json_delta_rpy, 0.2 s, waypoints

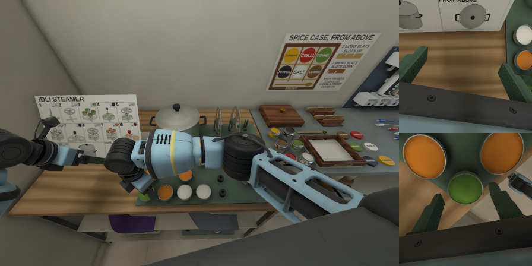R 422 133 60, -1 0 -100, -72 -69 0, 70. L 530 304 163, 46 -22 -86, -43 -90 0, 110. Base. Head -12 45. Camera 164 -17 572, 69 -15 -71, -21 -98 0

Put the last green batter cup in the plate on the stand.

{"right": {"position": {"x": -0.1, "y": -0.1, "z": -14.6}, "rotation": {"roll": 0.0, "pitch": 0.0, "yaw": 0.1}}, "base": {"forward": -0.2, "left": 0.1, "turn_left": 0.0}}
